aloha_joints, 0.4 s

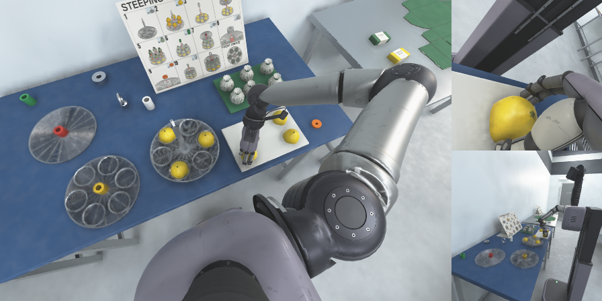R joints 94 69 53 113 -62 -68 -112, 300 -200 28, 0 0 -100, -77 63 0, 56, tips 12 4 105, 20 73 106, 5 72 106, -8 33 55. Torso joints 844. Base. Head -24 67. Camera 103 -26 642, 36 -16 -92, -41 -91 0
[1.649, 1.206, 0.924, 1.973, -1.090, -1.188, -1.958, 0.70, 0.012, 0.004, 0.105, 0.020, 0.073, 0.106, 0.005, 0.072, 0.106, -0.008, 0.033, 0.055, 0.844, 0.000, 0.000, 0.000, -0.418, 1.171]

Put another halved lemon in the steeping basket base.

[1.649, 1.205, 0.925, 1.971, -1.089, -1.189, -1.958, 0.60, 0.012, 0.004, 0.105, 0.020, 0.066, 0.106, 0.005, 0.068, 0.105, -0.008, 0.033, 0.054, 0.844, 0.000, 0.000, 0.000, -0.417, 1.170]
